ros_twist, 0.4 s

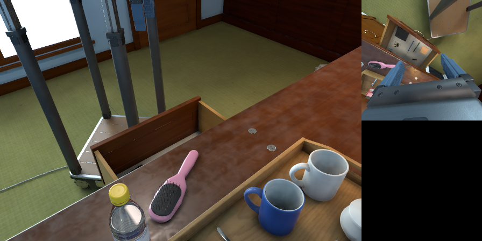R 258 -432 300, 0 0 -100, 0 100 0, 94. Camera 499 -1215 580, -15 76 -63, 99 15 -5

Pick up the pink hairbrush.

twist: {linear: {x: 0.030, y: -0.031, z: -0.026}, angular: {x: 0.01, y: -0.13, z: -0.24}}
gripper: {position: 0.064}
